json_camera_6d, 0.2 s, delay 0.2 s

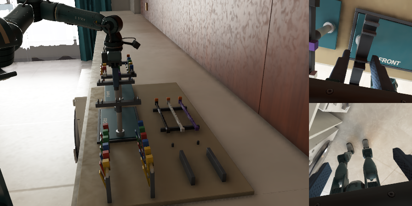R -359 91 387, 2 93 37, -58 31 -75, 110. L -144 -79 1126, 1 93 37, 16 37 -92, 36. Base. Camera 481, -2 -93 -37
{"right": {"position": [-0.359, 0.091, 0.387], "rotation": [0.815, 0.204, -0.541, -0.579, 0.313, -0.753], "gripper": 0.110}, "left": {"position": [-0.144, -0.079, 1.126], "rotation": [0.987, -0.068, 0.143, 0.158, 0.366, -0.917], "gripper": 0.036}, "base": [0.000, 0.000, 0.000]}

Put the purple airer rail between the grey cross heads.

{"right": {"position": [-0.359, 0.091, 0.387], "rotation": [0.816, 0.204, -0.542, -0.579, 0.313, -0.753], "gripper": 0.110}, "left": {"position": [-0.140, -0.101, 1.116], "rotation": [0.990, -0.063, 0.127, 0.141, 0.367, -0.919], "gripper": 0.027}, "base": [0.000, 0.000, 0.000]}
